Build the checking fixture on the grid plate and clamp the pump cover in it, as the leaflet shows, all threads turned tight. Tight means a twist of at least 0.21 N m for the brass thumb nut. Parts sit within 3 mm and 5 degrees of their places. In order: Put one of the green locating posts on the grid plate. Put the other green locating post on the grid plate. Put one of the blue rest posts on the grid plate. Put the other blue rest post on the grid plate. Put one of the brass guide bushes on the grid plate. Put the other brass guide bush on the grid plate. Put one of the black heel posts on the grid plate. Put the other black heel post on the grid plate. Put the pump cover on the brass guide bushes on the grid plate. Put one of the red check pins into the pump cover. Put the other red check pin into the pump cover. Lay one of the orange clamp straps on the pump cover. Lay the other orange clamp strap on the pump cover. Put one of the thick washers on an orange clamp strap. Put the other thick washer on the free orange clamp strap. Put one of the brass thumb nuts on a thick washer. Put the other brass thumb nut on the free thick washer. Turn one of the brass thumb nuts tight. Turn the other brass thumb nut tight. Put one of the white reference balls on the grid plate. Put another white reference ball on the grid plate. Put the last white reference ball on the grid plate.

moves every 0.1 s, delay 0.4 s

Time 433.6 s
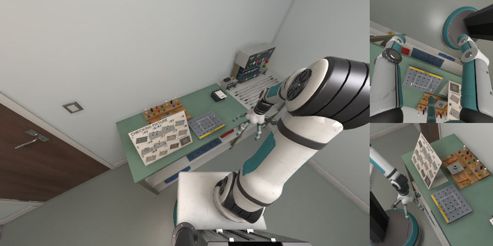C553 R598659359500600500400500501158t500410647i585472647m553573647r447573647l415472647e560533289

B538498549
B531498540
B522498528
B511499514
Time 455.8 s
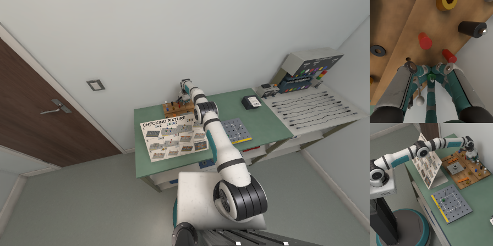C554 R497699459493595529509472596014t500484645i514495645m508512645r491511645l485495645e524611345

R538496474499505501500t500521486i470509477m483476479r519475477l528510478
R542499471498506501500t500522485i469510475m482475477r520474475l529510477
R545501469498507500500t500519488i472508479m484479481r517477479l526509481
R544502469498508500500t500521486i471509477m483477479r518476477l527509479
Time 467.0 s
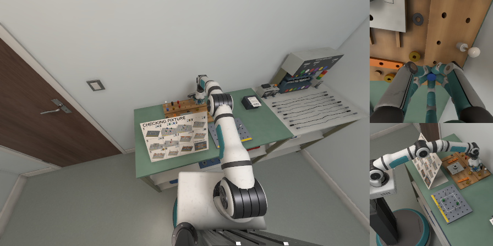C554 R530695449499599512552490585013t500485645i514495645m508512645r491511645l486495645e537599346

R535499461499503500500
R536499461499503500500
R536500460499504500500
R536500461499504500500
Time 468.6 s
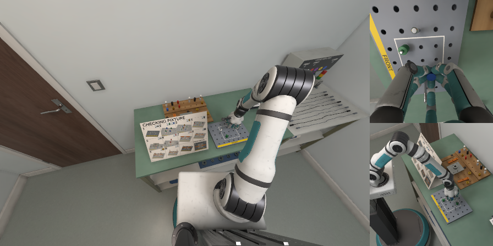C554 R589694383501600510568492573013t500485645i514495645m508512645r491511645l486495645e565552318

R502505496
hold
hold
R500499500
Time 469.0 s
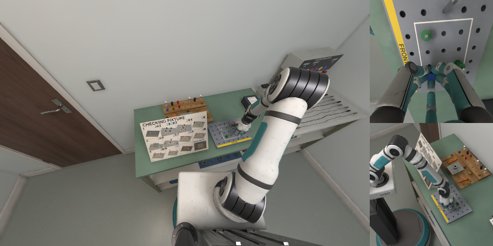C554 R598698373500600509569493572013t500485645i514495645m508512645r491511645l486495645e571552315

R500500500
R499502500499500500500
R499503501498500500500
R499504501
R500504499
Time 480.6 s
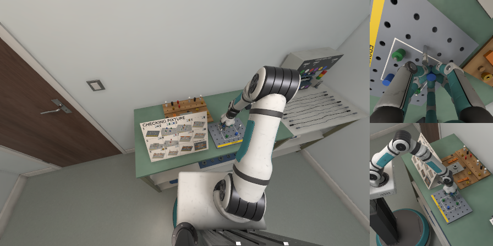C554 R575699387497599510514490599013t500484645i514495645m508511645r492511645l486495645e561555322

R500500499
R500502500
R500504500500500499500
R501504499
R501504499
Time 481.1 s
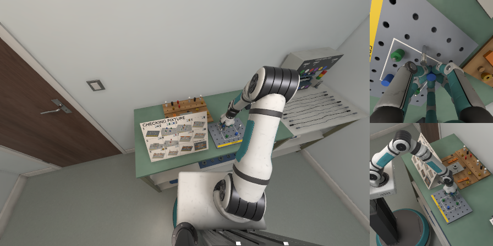C554 R574699387497599510514490599013t500484645i514495645m508511645r492511645l486495645e560555322

R501504499
R500504499
R500504499
R500503499
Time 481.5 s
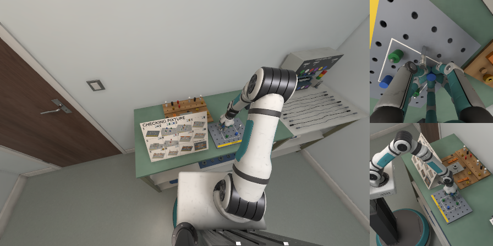C554 R574701387498599510514490599013t500484645i514495645m508511645r492511645l486495645e560556323

Ri468510474m482475476r519476477
hold
hold
Rt500513493i481507488m489485489r511486489l520505488
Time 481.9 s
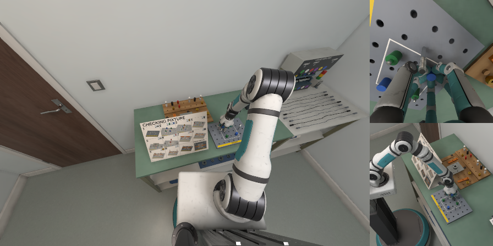C554 R574704387498599510514490599013t500484645i514495645m508511645r492511645l486495645e561557324

Rt500501499i498501499m499498499r501498499l502501499
Rt500499500i501500500m500501500r499500500l499500500
hold
R500500499t500500499i500500499m500500499r500500499l500500499
Rt500499499i500500499m500500499r500500499l500500499
Rt500498499i501499499m501501499r500501499l499499499
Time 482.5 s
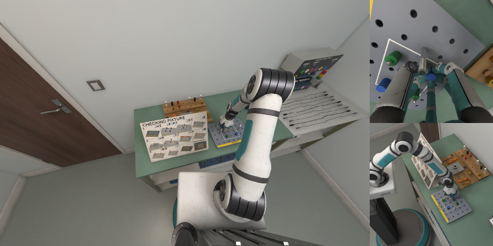C554 R574704387498599510514490599016t500483646i516495646m509512646r491512645l485495646e561558325

Rt500498500i502499500
Rt500499500r500501500
Rt500501500i501500500
R500494499
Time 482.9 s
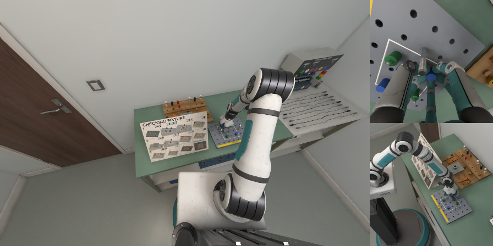C554 R574704387498599510514490599018t500482645i517494645m509513645r490513645l483495646e561558325

R500486499
R499477501
R495472504
R487474512t500499501i501500501m502502501r499502501l498500501
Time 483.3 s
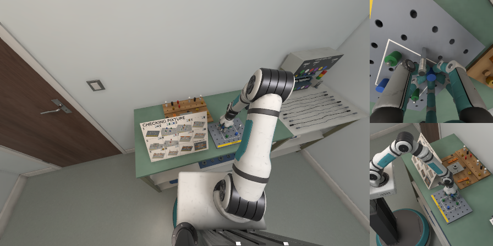C554 R574704387498600510514490599020t500481645i518494645m510514645r489514645l483494645e561558325

R475482523t500498501i502500501m502503501r498503501l497499501
R465490531t500498501r498503501
R461495533t500498501m502502501
R459498531500500501500i501499501r499502501l499500501
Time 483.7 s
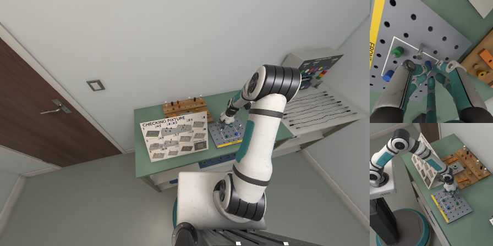C554 R573695388498599510513490599020t500481645i518494645m510514645r490514645l483494645e559553321

R458499529
R457499527
R455500524
R454500522500501501500
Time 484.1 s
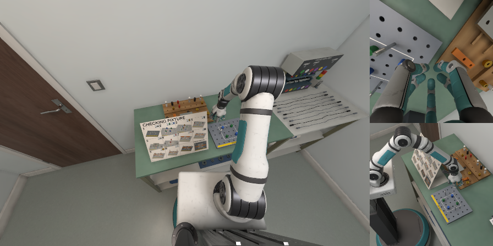C554 R560690400499600510514491599026t500479646i520494646m512517646r488517646l480493646e552555324

R453499519
R452499517501500501500
R451499516
R452499515
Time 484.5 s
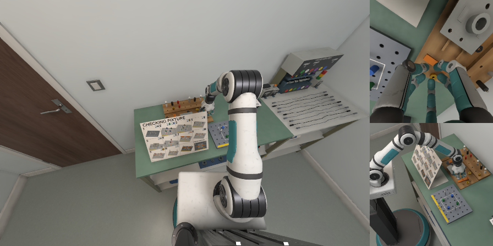C554 R538690414498600509514491599027t500479646i521493647m513517646r487518647l479493647e543561330

R452499515500500501500
R452499516
R452500517
R452500517501500501500
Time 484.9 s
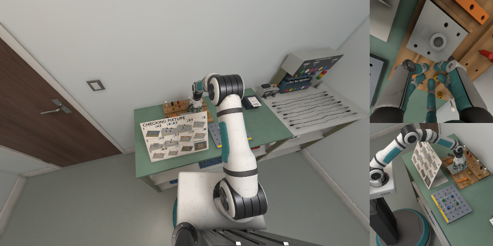C554 R516690422497600510514491599027t500479646i521493647m513517646r487518647l479493647e533568333

R452500518
R456501518
R462504517
R471506514
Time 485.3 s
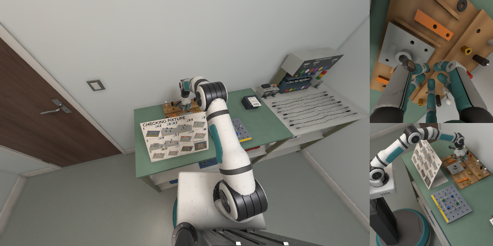C554 R498691429497600509514491599027t500479646i521493647m513517646r487518647l479493647e523578337

R483509508
R492509503
R498505500
hold
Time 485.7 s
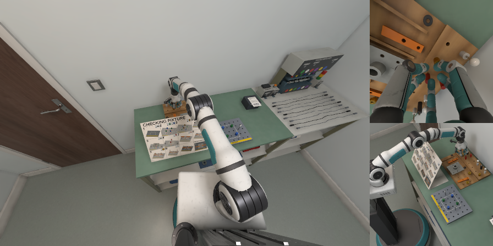C554 R478692437497600509515491599027t500479646i521493647m513517646r487518647l479493647e514596340

hold
hold
hold
hold
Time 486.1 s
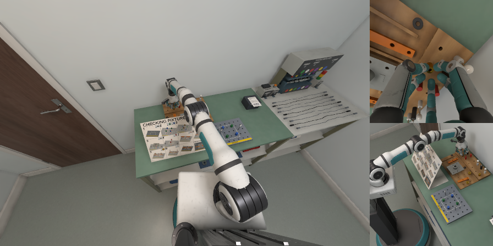C554 R473696439496599510515491599027t500479646i521493647m513517646r487518647l479493647e512607341

R502498498
hold
R502498498
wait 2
R502505498t500498501i502500500m501502501r499501500l498499500
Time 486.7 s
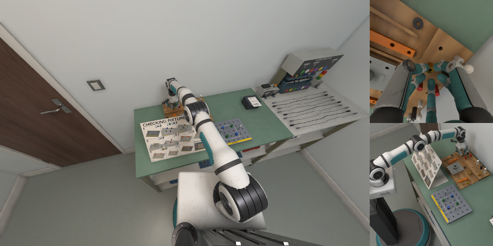C554 R473696439496599510515491599027t500479646i521493647m513517646r487518647l479493647e512607341

R502511498500501501500
R502512498t500498500
R501508498
R501503498
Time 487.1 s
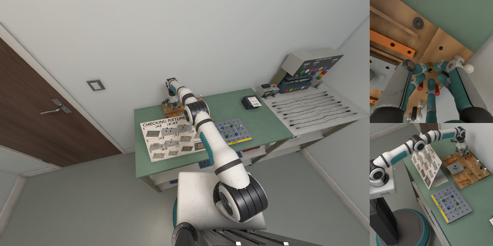C554 R473696439496599510515491599027t500479646i521493647m513517646r487518647l479493647e512606341

hold
hold
Rt500502500i498501500m498498500r501498500l502501500
R501499499t500505500i495502500m497495500r503496500l505502500
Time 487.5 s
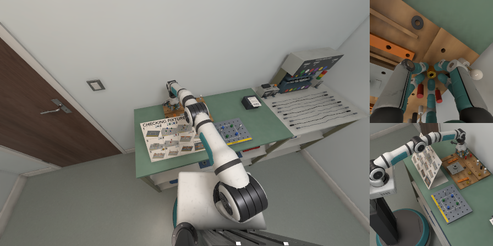C554 R473701439496599510516491598031t500477647i522493647m514519647r486519647l477493647e512609342

Rm496495500r503496500l505502500
Rt500505500i495501500m496495500r503495500l506502500
Rt500505500i495501499r503496499l505502499
Rt500506497i490503495m494491495r506492495l510503495
Rt500515491i479507486m486481485r513482486l522507486
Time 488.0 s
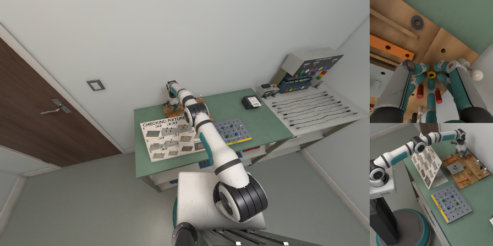C554 R473701439496599510515491598025t500479647i520494647m512516647r488517647l480494647e512610342

Rt500521485i471510477m481474475r518475477l530509477
R501497498t500520487i473509480m482476478r517477480l528509479
R501488498t500522485i471509477m482474475r518475477l530510476
R503480498i470509477m481473475r519475476l531510475
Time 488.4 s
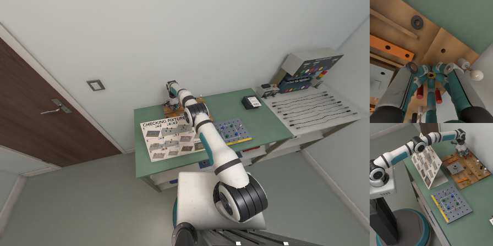C554 R473701439496599510515491598017t500483647i516495646m509513647r490513646l484495647e512610342

R513477494500499500500t500523485r519474476
R525479488500498500500
R538484482500497500500
R546491479500497500500
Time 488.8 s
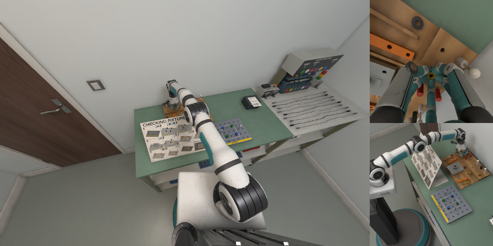C554 R473698439496599510515491598013t500485645i514496645m508511645r491511645l486496646e512608341

R549496478499497499500t500523484l532509474
R549499478499496499500
R549500479499495500500
R550500479499495500500
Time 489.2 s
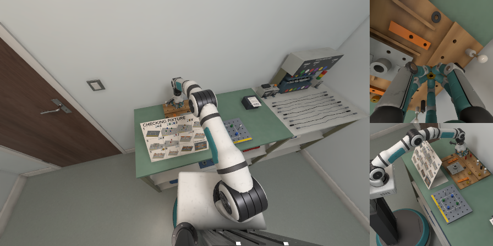C554 R486691434495599510512491599013t500485645i514496645m508511645r491511645l486496646e517589339

R550500479499494499500
R549500479499494499500
R549500479499494499500
R549500479500493499500
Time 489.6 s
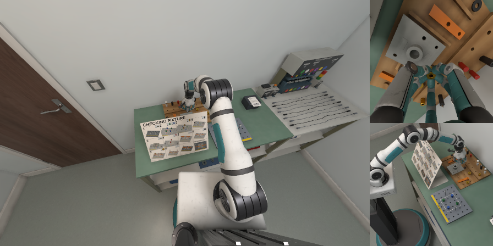C554 R507691425495599509506491599013t500485645i514496645m508511645r491511645l486496646e527574336

R549500479500493500500
R549500478499494500500
R549500478499495499500
R548499478500495499500
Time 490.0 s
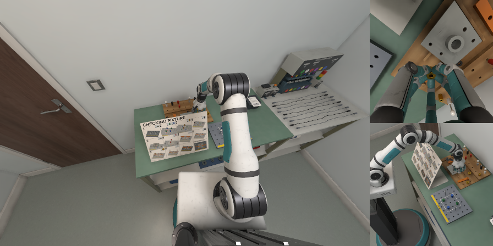C554 R528692416495600508496492600013t500485645i514496645m508511645r491511645l486496646e537566332

R548500477499496500500
R549500477499496500500
R548501477500496499500
R547503477500497499500
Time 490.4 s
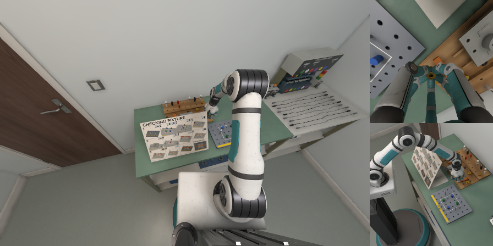C554 R549692407495600507487493599013t500485645i514496645m508511645r491511645l486496646e547560329

R543506478499498500500
R538508481500498500500
R526510486
R514510492500499499500
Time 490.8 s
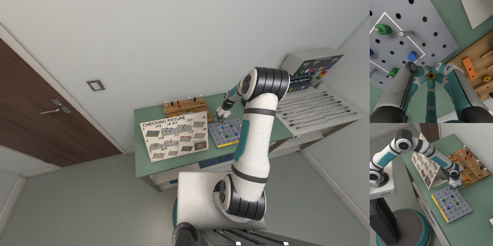C554 R570693397495600506481493598013t500485645i514496645m508511645r491511645l486496646e557557325

R505506497
hold
hold
hold
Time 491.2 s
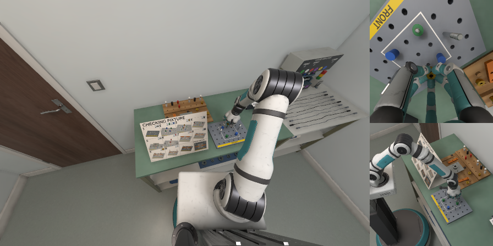C554 R583697390494600506479493597013t500485645i514496645m508511645r491511645l486496646e565557323

R500499499
hold
R499500499
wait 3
R500500500499500500500
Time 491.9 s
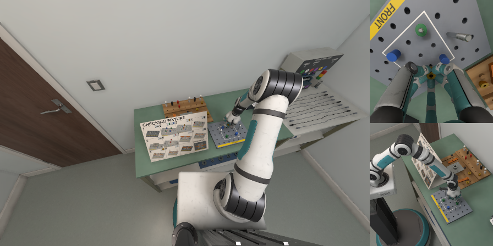C554 R584698389495600506478493597013t500485645i514496645m508511645r491511645l486496646e566558323

R500502500499500499500t500524483i470508477m482473475
R500504500499500498500
R500504499
R500504498l533508473
R500504498
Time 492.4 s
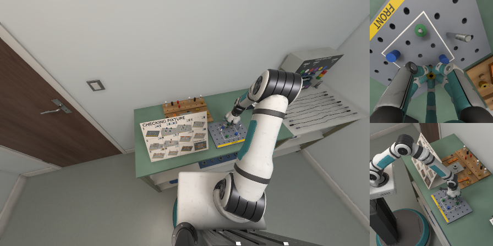C554 R584699390495600505478494597013t500485645i514496645m508511645r491511645l486496646e566559324

R500505499
R500507499
R500499499
hold
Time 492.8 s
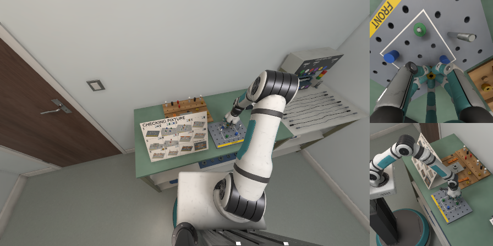C554 R584701390497600504478495597013t500485645i514495645m508511645r491511645l486496645e565560325

hold
hold
hold
hold
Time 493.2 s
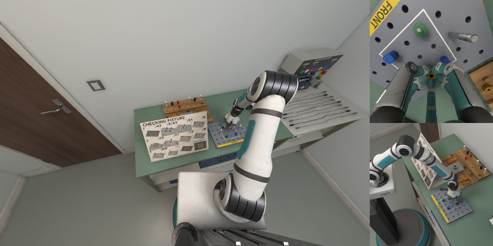C554 R584701390497600504478495597013t500485645i514495645m508511645r492511645l486496645e566560326

R500499499
R500502499m481474475r518475477l532508474
R500505499
R500508499
R500510499
R500512498
R500513498t500522485i469510476m481473474r519474475l531510475
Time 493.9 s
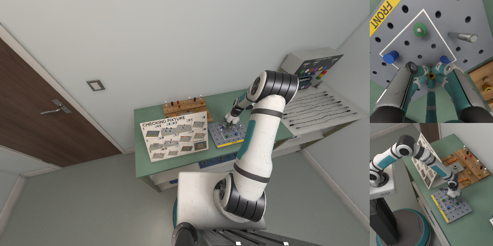C554 R584701390497600504478495597013t500485645i514495645m508511645r492511645l486495645e566560325

R500516498
R499516499
R499517499
R500518499
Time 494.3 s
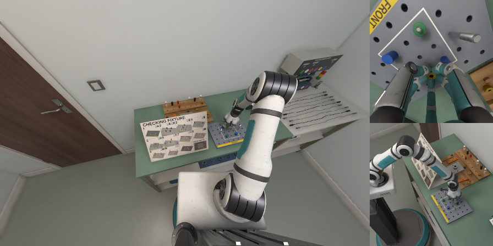C554 R584702391497600505478495597013t500485645i514495645m508511645r492511645l486496645e566561327

R500519499
R499519499
hold
hold
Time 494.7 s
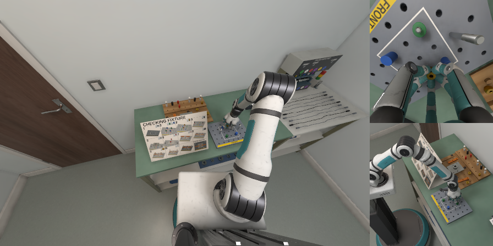C554 R584703391497600505478495597013t500485645i514495645m508511645r492511645l486495645e566562328

R499508499
R499499499
R499497499
hold
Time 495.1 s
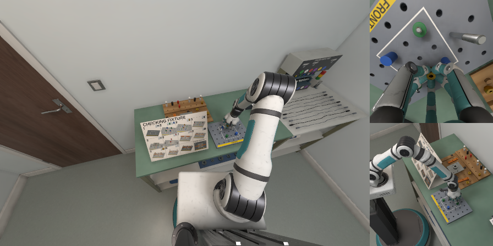C553 R584703391497600505478495597013t500485645i514495645m508511645r492511645l486495645e567562328

R499498499501500500500
hold
R500498499
hold
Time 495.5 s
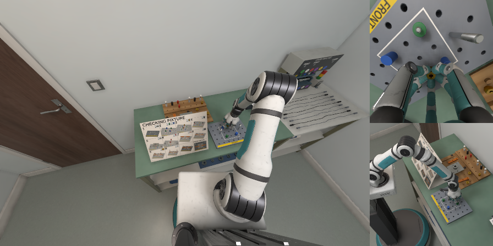C554 R584703390497600504478496598013t500484645i514495645m508511645r492511645l486495645e566561326

Rt500518489i475508482m485479482r515480483l525508482
Rt500506497i491503495m494492495r506493495l509503495
Rt500499500i500500501m500499500r500499500l500500501
Ri501500500m500500499r500500499l500500499
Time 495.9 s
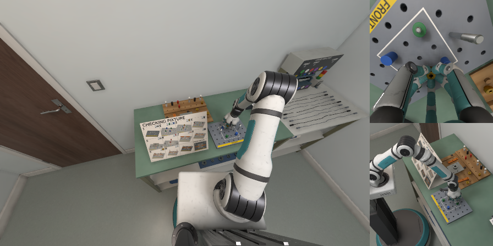C554 R584703390497600504478495598013t500484645i514495645m508511645r492511645l486496645e566561326

Rt500500499m500500499r500500499l500500499
Rt500500499i500500499m500500499r500500499l500500499
Rt500499499i501500499m501501499r500501499l499500499
hold
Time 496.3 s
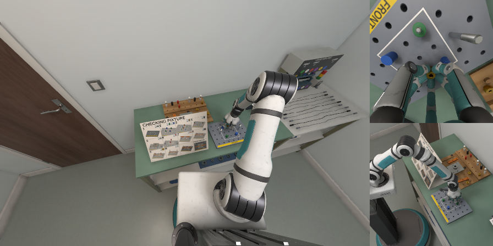C554 R584703390497600505478495598016t500482646i515494646m509512646r491512646l484495647e566561326

Ri501500499
R500499499
R500497499t500501500i501500500
R500490499
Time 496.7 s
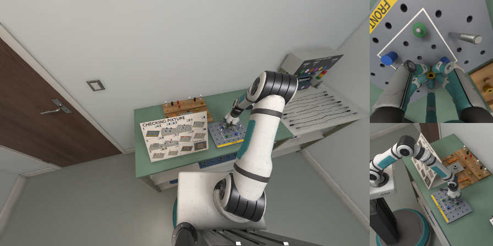C554 R584703390497600505478495597019t500481645i516494645m510513645r490513645l483494646e566561326

R498482502
R490479513501502500500
R481482526501504500500t500499501i502500501m501502501r499502501l499499501
R474488537501504500500t500498501m502503501r498502501l498499501
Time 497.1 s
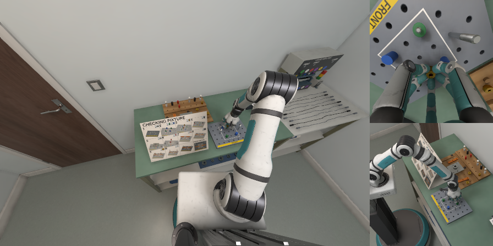C554 R584702390497600505478495598019t500481645i517494645m510514645r490514645l483494645e566561326

R471494542502505500500t500498501i502499501r498503502
R470498543502506500500t500498501i502499501m501502501
R470498543503506500500
R470498543503506500500
